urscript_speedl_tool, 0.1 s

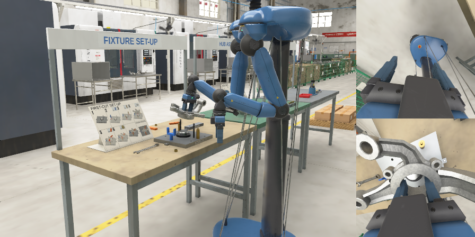R 55 396 2153, -20 98 5, 74 12 66, 47. L 211 441 1629, 0 100 0, 5 0 100, 94. Base. Camera 1432, 0 20 98, 100 1 0

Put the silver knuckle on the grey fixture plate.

speedl(in_tool([-0.015, -0.104, 0.036, 0.05, -0.13, -0.57]), a=5) # right
rq_move(20) # right
speedl(in_tool([0.000, 0.000, 0.000, 0.00, 0.00, 0.00]), a=5) # left
rq_move(0) # left
set_base([0.000, 0.000, 0.00])
